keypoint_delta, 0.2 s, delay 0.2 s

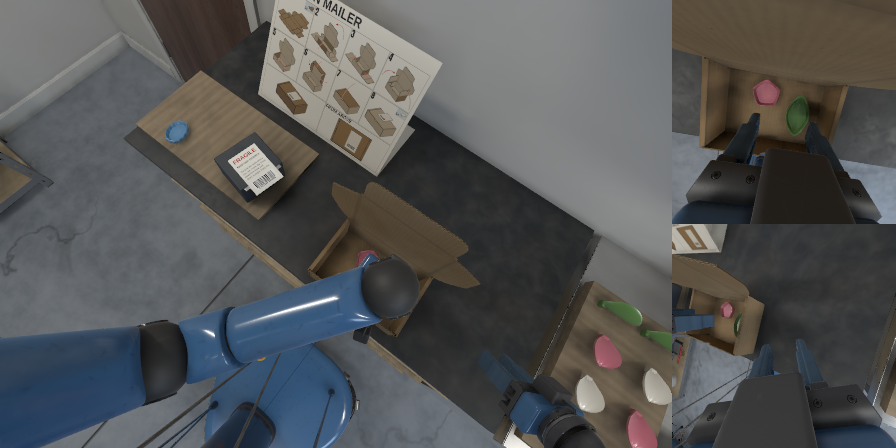R 316 579 -62, -15 81 57, 93 31 -18, 34. L 123 608 93, 15 97 20, 80 0 -59, 66. Base. Camera 726, 5 95 32, 100 -5 0

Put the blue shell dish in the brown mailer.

R499500501501500499501499499 L424494560499500500499500500 B500500500
